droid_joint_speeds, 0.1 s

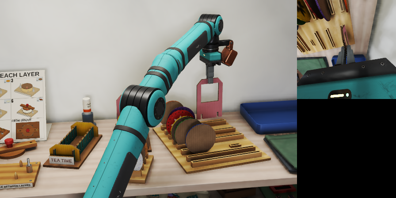R joints 34 43 34 0 102 44, 861 -542 202, 0 0 -100, 98 20 0, 5. Camera -861 -190 716, 95 -6 -32, -7 -100 -3

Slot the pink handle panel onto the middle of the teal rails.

[-0.11, -0.23, 0.09, 0.00, 0.16, 0.19, 1.00]
